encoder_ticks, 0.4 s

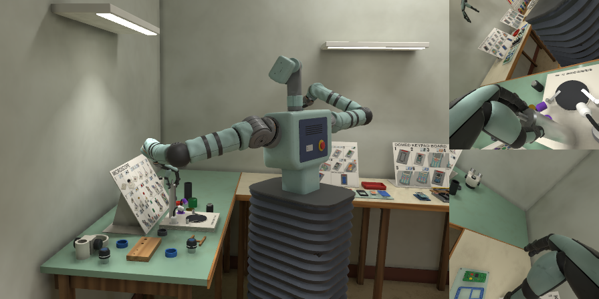R joints -49 82 81 119 128 -93 37, 304 -477 425, 0 0 -100, 100 6 0, 81, tips 13 -10 103, 18 89 104, 3 90 105. L joints 40 69 -37 89 138 -91 -50, 447 316 172, 0 0 -100, 7 100 0, 23, tips 19 -20 104, 18 -57 106, 5 -54 105. Torso joints 278. Base. Camera -829 1376 631, 66 -73 -17, -74 -67 2
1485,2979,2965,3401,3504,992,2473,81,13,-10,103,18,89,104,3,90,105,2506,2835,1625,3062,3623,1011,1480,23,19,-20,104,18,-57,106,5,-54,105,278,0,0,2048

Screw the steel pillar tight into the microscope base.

1484,2974,2970,3405,3506,988,2474,81,13,-10,103,18,89,104,3,90,105,2519,2826,1619,3044,3648,964,1453,18,18,-19,104,18,-58,106,5,-55,105,278,0,0,2048
